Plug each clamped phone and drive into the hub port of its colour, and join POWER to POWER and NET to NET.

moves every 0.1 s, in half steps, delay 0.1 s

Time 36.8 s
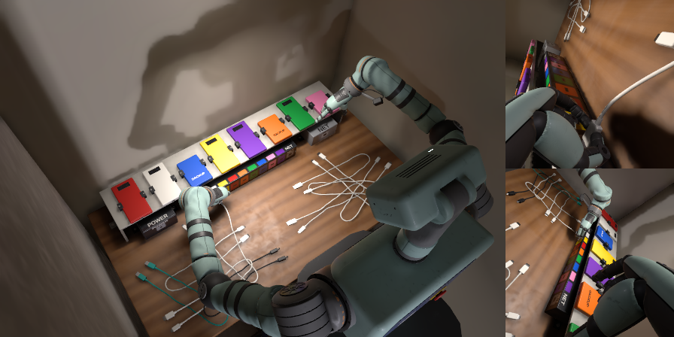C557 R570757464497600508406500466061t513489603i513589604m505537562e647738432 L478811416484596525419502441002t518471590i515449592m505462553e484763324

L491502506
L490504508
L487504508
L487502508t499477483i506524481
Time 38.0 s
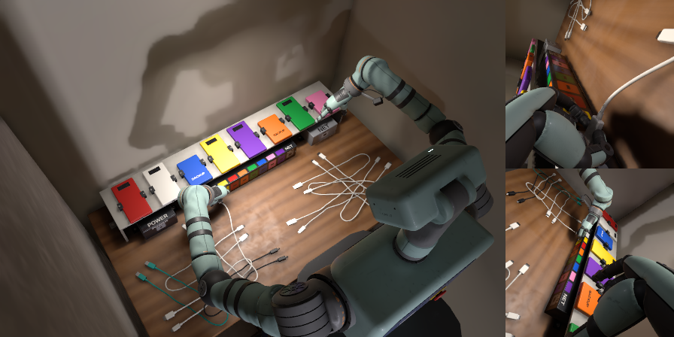C557 R569757464497600508406500466061t513489603i513589604m505537562e647738432 L477811417484595525419502441004t521471590i515447593m505462553e484762326

L514502476498504503500t499503500i500498500
L518502474t500503500i500497499
L516502477502504501500
L511502488t500501500i500499499
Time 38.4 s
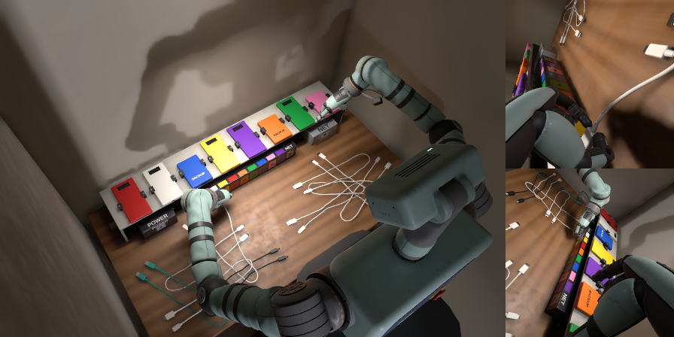C557 R569757464497600508406500466061t513489603i513589604m505537562e647738432 L480811413482595525418500443008t521474590i515444592m505462553e484764321

L503502495t497501500m500501504
Lt496501501i500501500m500500505
Lt495501501m500500505
Lm500500505
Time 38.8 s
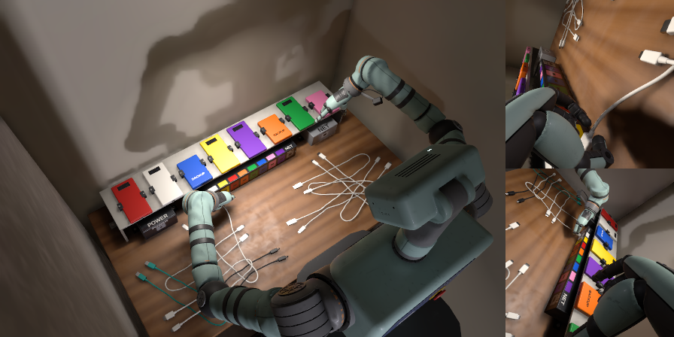C557 R569757464497600508406500466061t513489603i513589604m505537562e647738432 L481812412483595526418500443010t518476590i515444592m505463557e484765319

Lm500501504
L501500498t499495500i501505500m500501504
L504500498m500500502
L505500496i500505500
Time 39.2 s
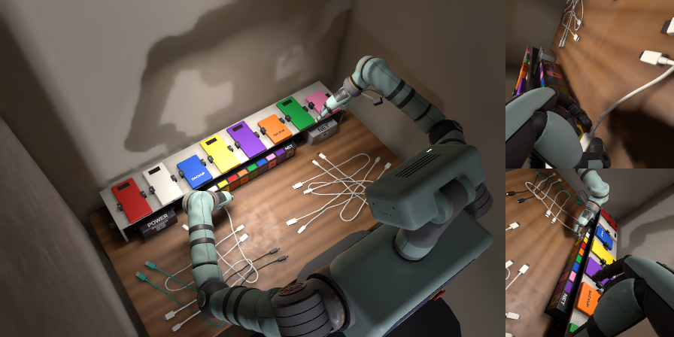C557 R569757464497600508406500466061t513489603i513589604m505537562e647738432 L481811412483595526418500443006t515474591i515447592m505464562e484765319

Li500505500
Li500505500
L497502501t500499500i501505500
L494502501t500497500i501505500
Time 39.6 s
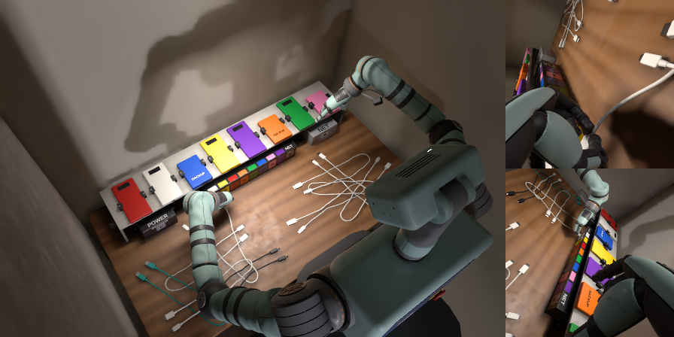C557 R569757464497600508406500466061t513489603i513589604m505537562e647738432 L481811412483595526418500443001t515471591i515452592m505463562e484765319

L496502502t500496500
L495502504t500496500i500500499
L495500504t500498499i500503498
L494500505t500492495i502510494m500500498
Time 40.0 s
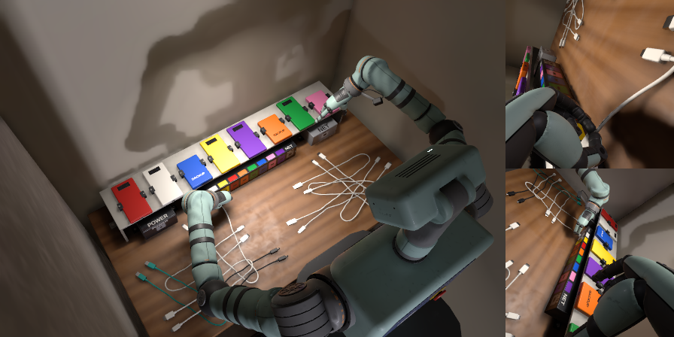C557 R570757464497600508406500466061t513489603i513589604m505537562e647738432 L481811412483595526418500443000t516469591i516454592m505463562e484764320

L494500508t500487492i503515491m500500497
L492500509500500500500t501485490i504516489
L489502509m500500497
L488502511
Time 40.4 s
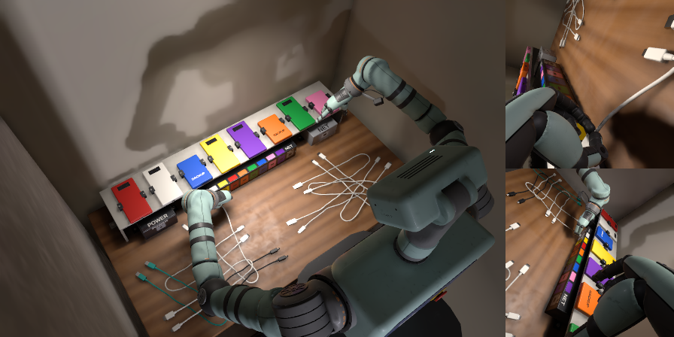C557 R570756463497600508406500466061t513489603i513589604m505537562e647738432 L481811413483595526417500444000t517469591i516454592m505463560e484764321

L485500514m500500497
L484500513
hold
Lt500485491m500500498
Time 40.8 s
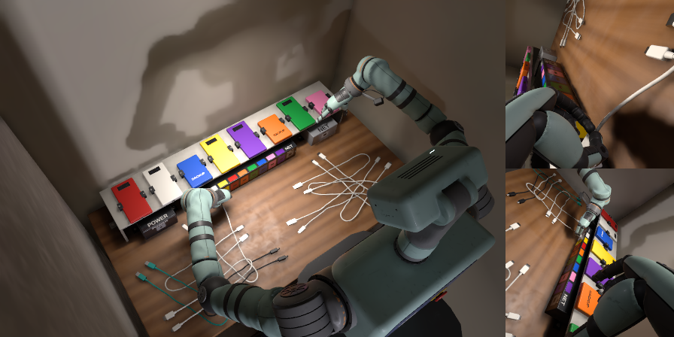C557 R570756463497600508406500466061t513489603i513589604m505537562e647738432 L480811414483595526417500444000t517469591i516455592m505463557e484763322

hold
hold
L488504504t501479485i505521483m500500498
L487502501t502477483i506523481
L486502503t502477482i506523480m500499498
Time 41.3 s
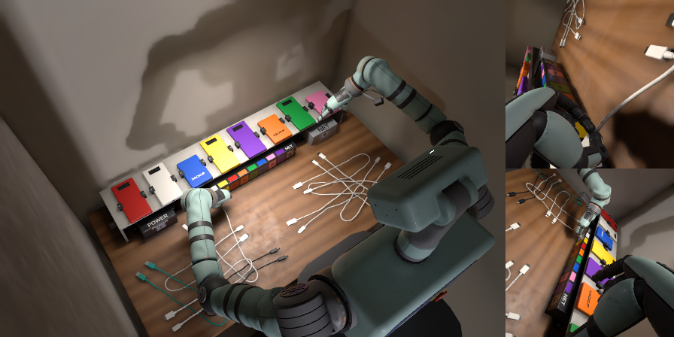C557 R570756463497600508406500466061t513489603i513589604m505537562e647738432 L480811414483595526417500444000t517469591i516454592m505463555e483763322

L485502504t502476482
L487504508
L488506511t502476481
L485506511
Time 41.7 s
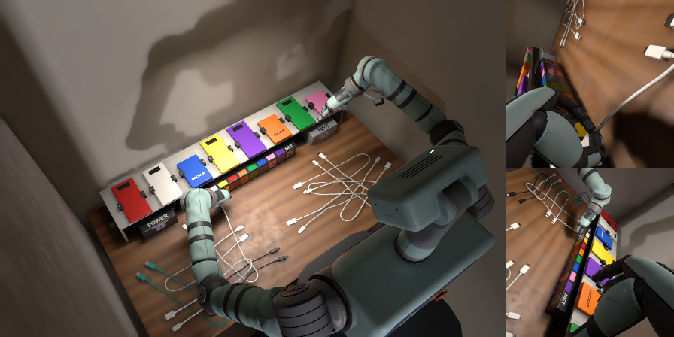C557 R570756463497600508406500466061t513489603i513589604m505537562e647738432 L480811413483595526417500444000t517469591i516454592m505462553e483763322

L482506512
L482504512
hold
L484504513
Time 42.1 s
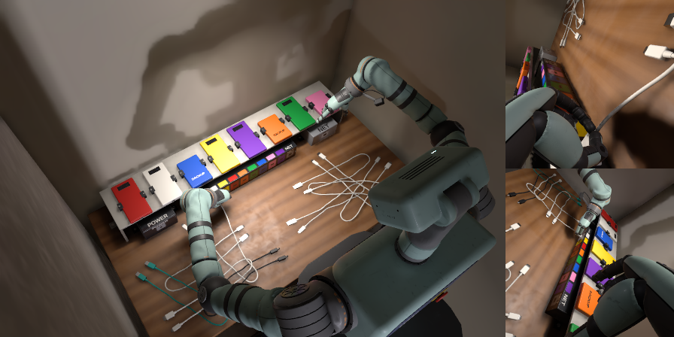C557 R570756463497600508406500466061t513489603i513589604m505537562e647738432 L480811413483595526417500444000t517469591i516454592m505462553e483763322

hold
hold
L487504508t501479484i504522482
L491504503t499490492i502510492m500501504
L494504498t497504498i499495498m500502507
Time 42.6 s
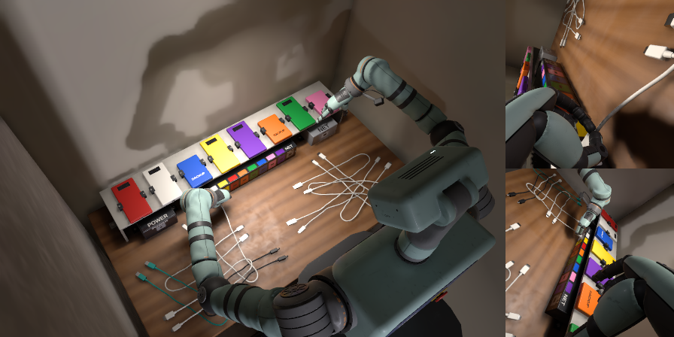C557 R570756463497600508406500466061t513489603i513589604m505537562e647738432 L480811413483595526417500444000t517469591i516454592m505462553e483763322

L496504495t497510500i498489499m500500505
L496500495t497512501i498488500m500500503
L501492496i498488501m500500502
L506478492t500503500i499491501m500500504
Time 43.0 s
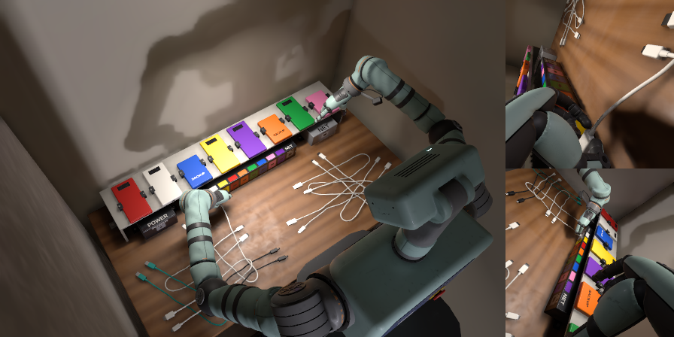C557 R569757464497600508406500466061t513489603i513589604m505537562e647738432 L479811413483595526417500444011t514478590i515445591m505463559e483764321

L504464483i500498501
L486446467500498500500i500502501
L462436450500496500500t500499500i500504500
L430458443500496500500
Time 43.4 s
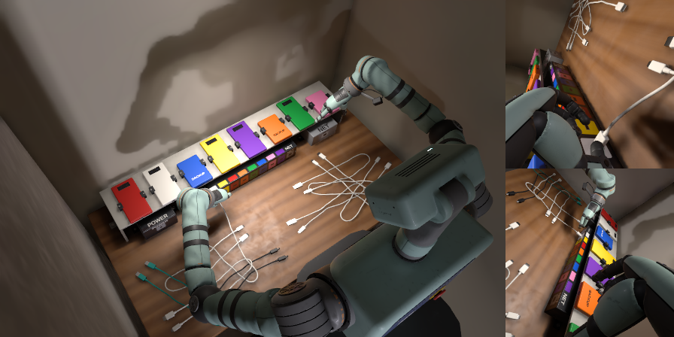C557 R569757464497600508406500466061t513489603i513589604m505537562e647738432 L477800408482595526418500442014t514479590i514441592m505463562e479762316

L406488446498494499500e475482466
L402504452498494499500
L413510457500496500500
L443516471500496500500
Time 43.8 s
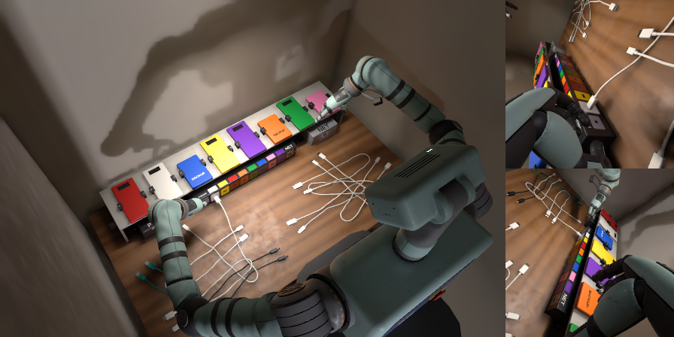C557 R569757464497600508406500466061t513489603i513589604m505537562e647738432 L457798396482595524420500439012t514478590i514443591m505463563e473758307

L471518482
L488512492
hold
hold
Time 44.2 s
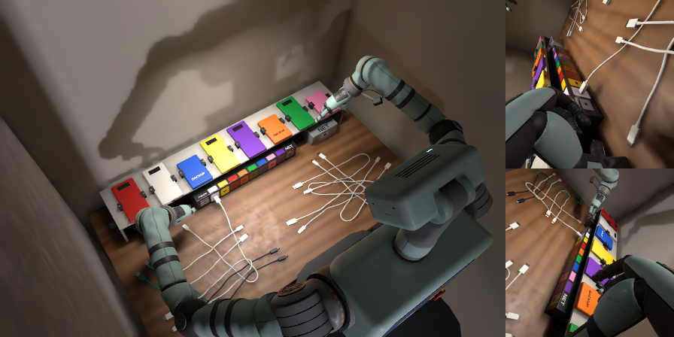C557 R569757464497600508406500466061t513489603i513589604m505537562e647738432 L451800393482595524421501438012t514478590i514443591m505463563e472757306

L507532500500486500500t500499500i500502500
L511562498500472500500t500499499i500503499
L511568498500472500500t501491497i502510496m500500498
L510564500500476500500t500499500i500502500m500501500
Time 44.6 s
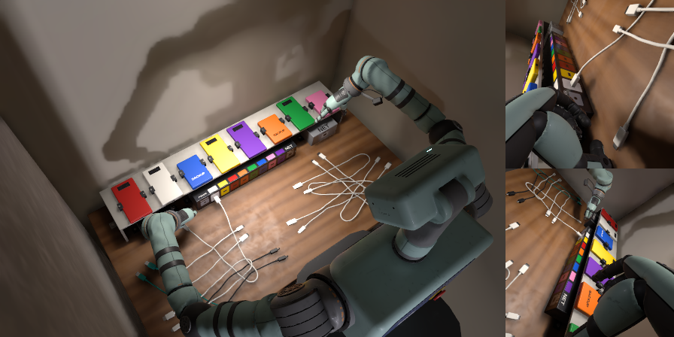C557 R569757464497600508406500466061t513489603i513589604m505537562e647738432 L452809393479595521430501428010t514477590i515445591m505463562e475760305

L506550499499484502500t501492497i501508497m500500498
L504530498t500503501i499495502m500500501
L504518498
L501514498t500506503
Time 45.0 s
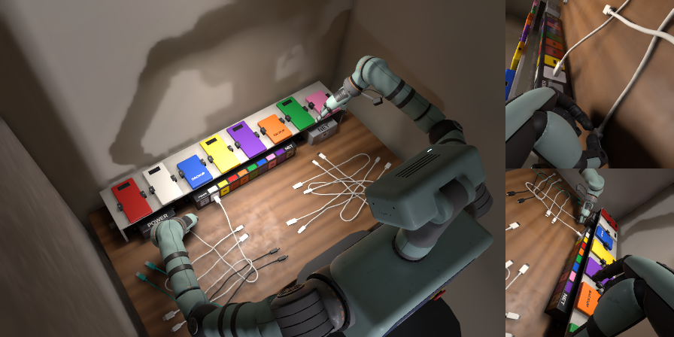C557 R569757464497600508406500466061t513489603i513589604m505537562e647738432 L453817393477595519437500422003t514472587i515449590m506463562e479764305

L499514497500500500500t501506504
Lt501506505
Lt502507506
Lt502507506
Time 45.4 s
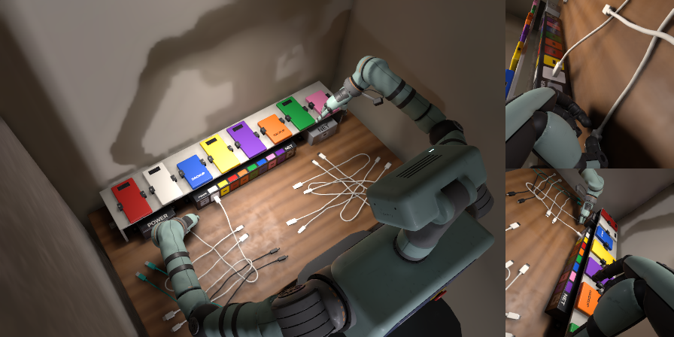C557 R570757464497600508406500466061t513489603i513589604m505537562e647738432 L454818393477595519438500422007t513474587i514444591m506463562e479765305

Lt502512506i499496500
L498510496t502520506i499491500
L498510496t501524505i499489500
Lt501518502i499492500
Lt499508500
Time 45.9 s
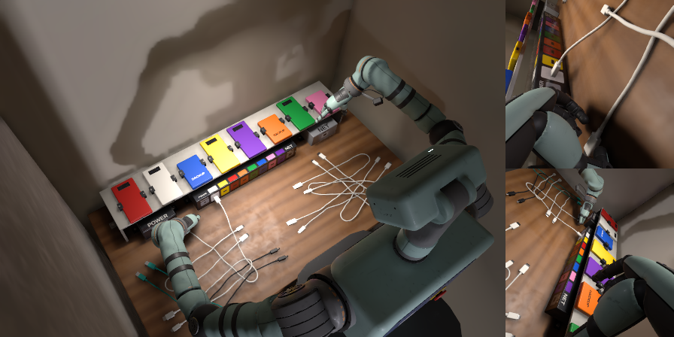C557 R570757464497600508406500466061t513489603i513589604m505537562e647738432 L454818393477595519437500422024t514487591i514437591m506463562e479765305

L498508496
Lt500500499
Lt500499499
Lt500498500i500501500
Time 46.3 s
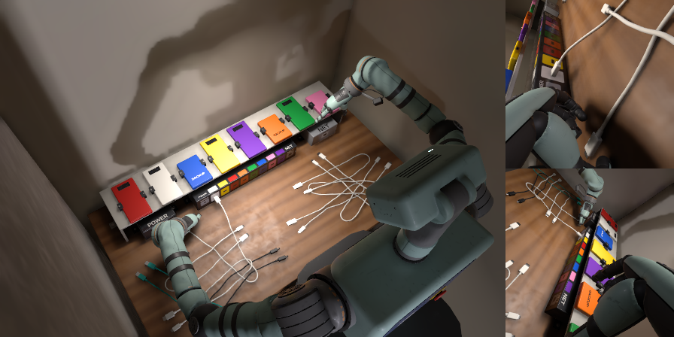C557 R570757464497600508406500466061t513489603i513589604m505537562e647738432 L453818393476595518438500422032t513493591i513433591m506463562e479765305

Lt501492499i501506499m500500498
Lt501487498i502512497m500500497
Lt502481496i503516494
Lt503475492i504521490m500500497
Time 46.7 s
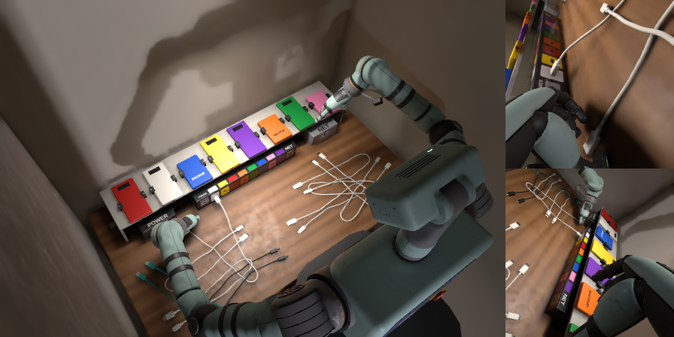C557 R569757464497600508406500466061t513489603i513589604m505537562e647738432 L453819393476595518437500422020t513485590i514441589m506463560e479765305

L501502498t503478492i503518492m500500497
Lt502483493i502513496
Lt502487495i501510499m500500497
Lt502486493i501511497
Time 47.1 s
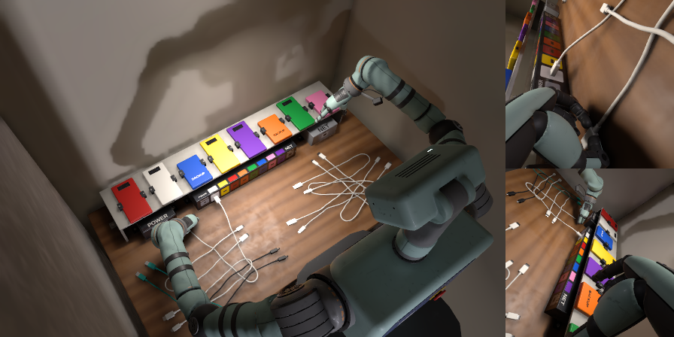C557 R569757464497600508406500466061t513489603i513589604m505537562e647738432 L453819393477595519437500422003t514473589i517451587m506463557e480765305

L500502500i501512494m500500498
Lt503485492i503514493m500500498
Lt502489495i502511495m500500498
L499500497t501491496i501510496
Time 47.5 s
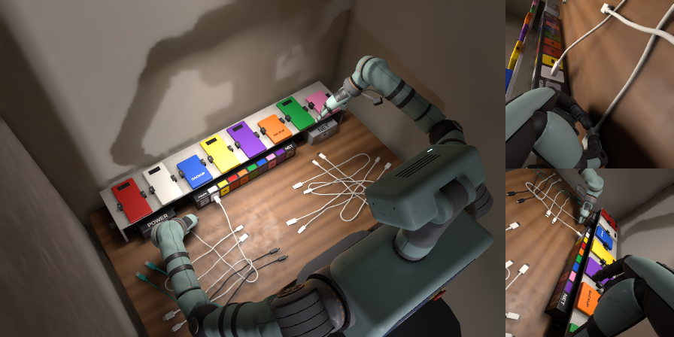C557 R569757464497600508406500466061t513489603i513589604m505537562e647738432 L453818393477595519437500422002t514472589i516451589m506463554e480765305

L498494499t502490495i502510495m500499499
L498492499t502492496i502508496m500499499
L499494497502500501500t501496497i501505497
L501498498t500498498i500504498
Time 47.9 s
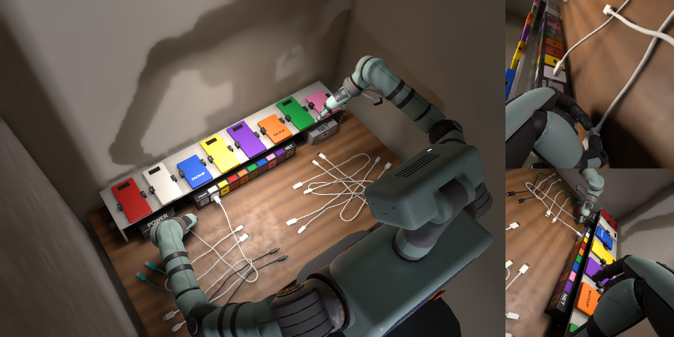C557 R569757464497600508406500466061t513489603i513589604m505537562e647738432 L453817393477595519437500422003t515472590i516451590m506462553e479764305

hold
Lt500495499i501506498
hold
hold
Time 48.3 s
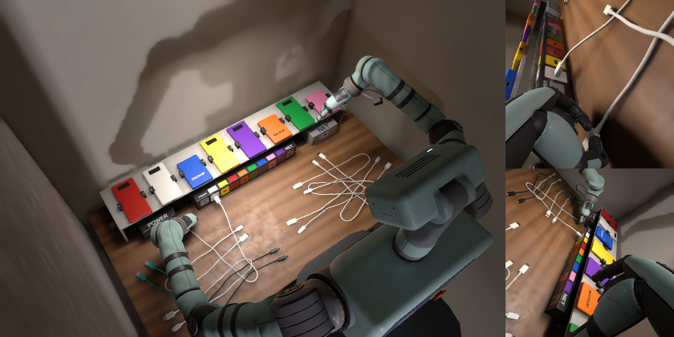C557 R569757464497600508406500466061t513489603i513589604m505537562e647738432 L453817393476595519437500422003t515473590i516452590m506462553e479764304

hold
L501504498
L501508498
L501498498
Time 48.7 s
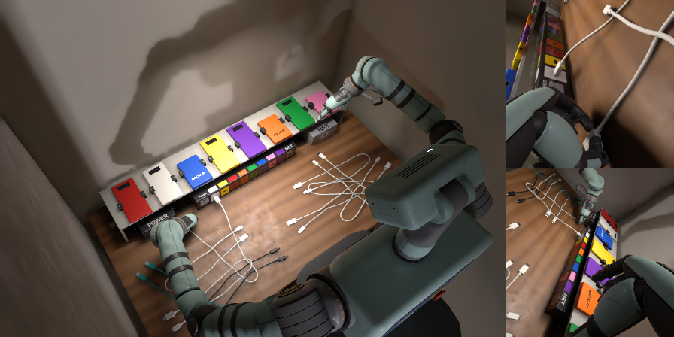C557 R569757464497600508406500466061t513489603i513589604m505537562e647738432 L453817393476595519437500422003t515473591i516452591m506462553e479765304

L500480500
L501478498
L501488498
hold
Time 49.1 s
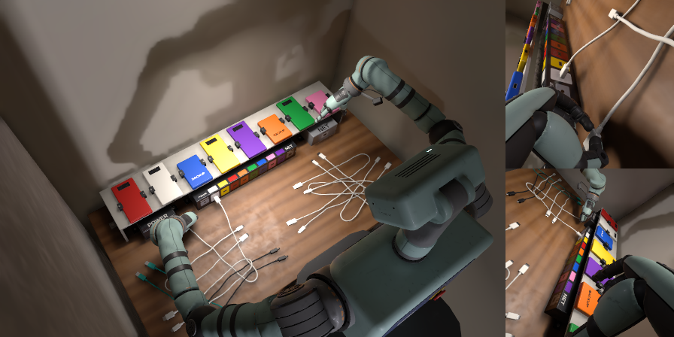C557 R569757464497600508406500466061t513489603i513589604m505537562e647738432 L453814393476595519437500422003t515473591i516452591m506462553e478764304

hold
hold
L508492488500502500500
L515478479500506500500
L520454482500514500500
